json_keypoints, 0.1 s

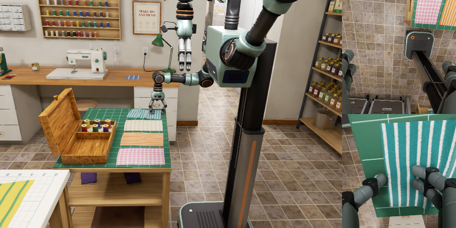R 374 -372 881, 0 0 -100, 100 -6 0, 38, tips 0 -28 146, 12 27 147, -12 26 147. L 314 326 1371, 0 0 -100, 0 -100 0, 126, tips 0 75 145, 12 -74 147, -12 -74 147. Base. Camera 438 1290 1582, -9 -91 -40, -100 8 3
{"right": {"points": [374.4, -372.1, 1001.3, 345.2, -369.9, 881.4, 402.8, -373.3, 881.2], "thumb": [0.0, -28.1, 145.5], "index": [11.5, 26.8, 146.5], "middle": [-11.5, 26.4, 146.7]}, "left": {"points": [314.2, 326.1, 1491.1, 314.0, 253.1, 1371.0, 314.0, 399.2, 1371.1], "thumb": [0.0, 75.1, 145.4], "index": [11.5, -74.1, 146.5], "middle": [-11.5, -74.1, 146.5]}, "base": [0.0, 0.0, 0.000]}

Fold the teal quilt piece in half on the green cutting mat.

{"right": {"points": [384.5, -368.2, 1001.4, 355.2, -367.1, 881.5, 412.7, -370.5, 881.3], "thumb": [0.0, -28.5, 145.6], "index": [11.5, 26.7, 146.4], "middle": [-11.5, 26.3, 146.6]}, "left": {"points": [314.5, 326.1, 1491.0, 314.3, 253.2, 1370.9, 314.3, 399.3, 1371.0]}}
